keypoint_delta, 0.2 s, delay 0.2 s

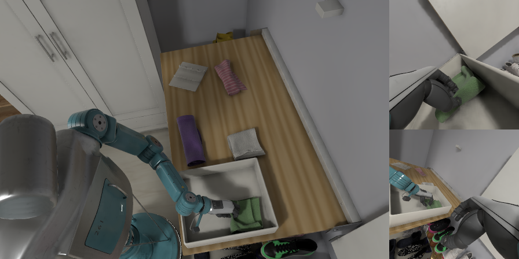R -17 883 -14, -7 95 32, 72 -17 67, 51, tips 15 14 124, 21 79 125, 4 80 125. L 35 1095 283, 33 94 -5, -93 31 -17, 6, tips 14 -37 123, 21 -58 124, 5 -58 125. Base. Camera 1915, -9 84 54, 99 11 0

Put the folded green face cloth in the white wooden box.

R500500500503499503497501497t500500500i500500500m500500500 L501499500489503500510496504t501506501i500495501m500495500 B500500500
